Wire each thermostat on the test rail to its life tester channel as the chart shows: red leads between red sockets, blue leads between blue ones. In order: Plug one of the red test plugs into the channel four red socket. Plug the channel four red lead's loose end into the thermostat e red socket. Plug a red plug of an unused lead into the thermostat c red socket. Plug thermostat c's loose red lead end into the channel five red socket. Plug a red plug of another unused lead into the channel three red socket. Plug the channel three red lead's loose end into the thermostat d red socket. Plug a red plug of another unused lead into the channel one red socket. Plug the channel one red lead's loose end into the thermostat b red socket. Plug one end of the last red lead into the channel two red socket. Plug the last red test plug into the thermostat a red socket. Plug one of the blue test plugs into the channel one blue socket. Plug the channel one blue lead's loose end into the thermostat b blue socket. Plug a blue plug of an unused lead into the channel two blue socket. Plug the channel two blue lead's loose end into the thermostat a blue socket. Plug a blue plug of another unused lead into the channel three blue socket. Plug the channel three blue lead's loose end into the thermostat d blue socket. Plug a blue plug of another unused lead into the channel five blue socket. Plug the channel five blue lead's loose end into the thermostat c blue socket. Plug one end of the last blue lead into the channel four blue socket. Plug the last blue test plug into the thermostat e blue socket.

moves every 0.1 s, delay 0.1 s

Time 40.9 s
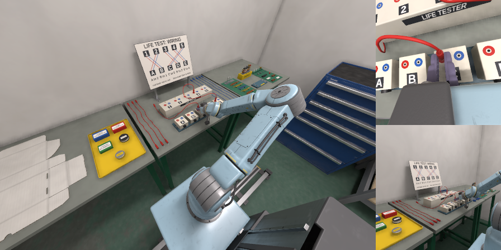C548 R519648426448550569580500559010e590573343

R500507500
R500509501
R500510501
hold
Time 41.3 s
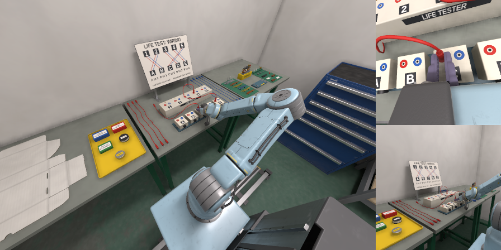C548 R519650426448549570580500560010e591575344

R500504500499501500500
R500501500
R500499500
R500498500
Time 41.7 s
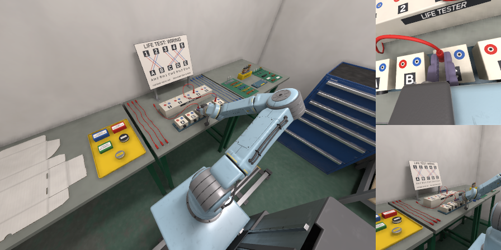C548 R519649425449549570581500559010e591574344

hold
hold
R501498500501500500510
hold
